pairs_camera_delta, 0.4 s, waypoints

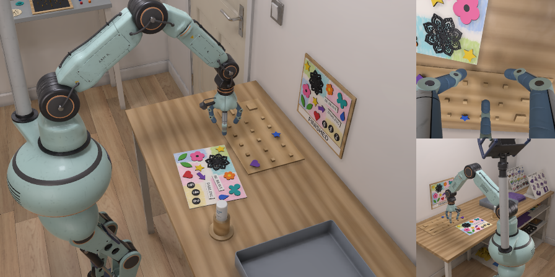R 63 -55 1734, 1 76 65, 6 -65 76, 76, tips 0 -46 147, 40 23 146, -39 23 146. Base. Camera 1968, -1 -76 -65

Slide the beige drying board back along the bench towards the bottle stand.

position x=+9 y=-105 z=+128 rotation rx=+0.7 ry=+21.0 rz=+18.1 grip=+1 thumb thumb_x=+0 thumb_y=+0 thumb_z=+0 index index_x=+0 index_y=+0 index_z=+0 middle middle_x=+0 middle_y=+0 middle_z=+0 | base forward=+0 left=+0 turn_left=+0.0
